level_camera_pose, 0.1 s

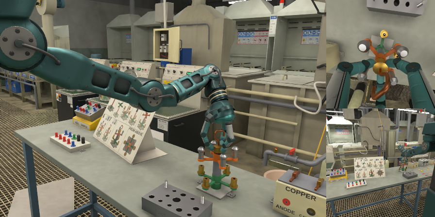R 191 331 824, 0 100 0, -47 0 88, 28, tips 0 -23 151, 19 11 151, -19 11 152. Base. Camera 491, 0 24 97, 100 -1 0
R548583456500600500453500588028t500500500i500500500m500500500 B500500500

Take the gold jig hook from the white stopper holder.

R548583456500600500428500569028t500500499i500500499m500499499
